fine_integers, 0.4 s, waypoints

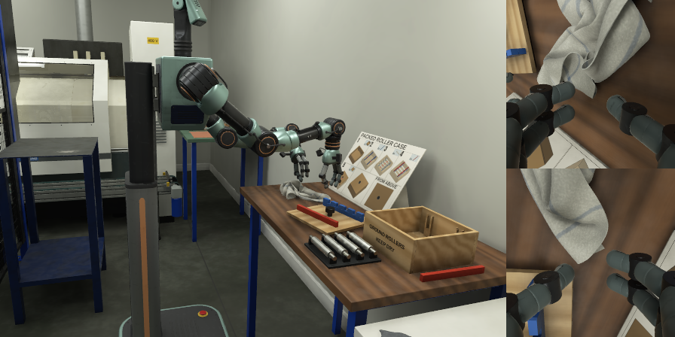R 630 -119 84, 3 1 -100, 93 36 3, 28, tips 0 -23 145, 12 22 146, -12 22 146. L 587 57 70, 0 -68 -73, 0 73 -68, 28, tips 0 23 145, 12 -22 147, -12 -22 147. Base. Camera -133 -1488 525, 29 93 -24, 96 -29 3
62973,-11882,8383,17626,25801,393,2783,0,-2305,14499,1152,2183,14644,-1151,2193,14626,58663,5746,6992,29,-29202,11560,2772,0,2314,14535,1151,-2168,14660,-1152,-2169,14660,0,0,0

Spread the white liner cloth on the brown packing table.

63031,-11899,8377,17621,25800,390,2758,0,-2313,14496,1152,2193,14639,-1152,2202,14621,59373,3798,4495,-1185,-29075,11020,1292,0,1384,14284,1151,-1333,14448,-1152,-1333,14448,-3,0,-3
